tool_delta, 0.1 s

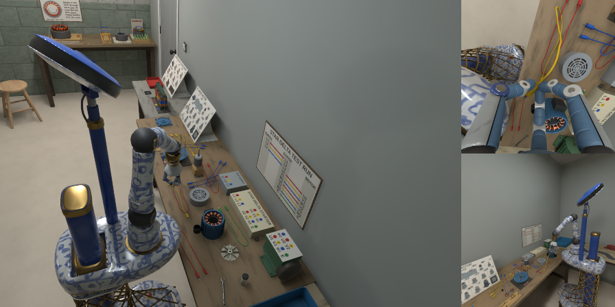R -173 1095 1183, 1 99 11, 98 -3 22, 4, tips 0 -13 145, 6 6 142, -5 6 142. Base. Camera 1302, 7 59 80, 99 -11 0

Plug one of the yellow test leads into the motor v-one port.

R523496456497512510508t500521487i479485482m520485483
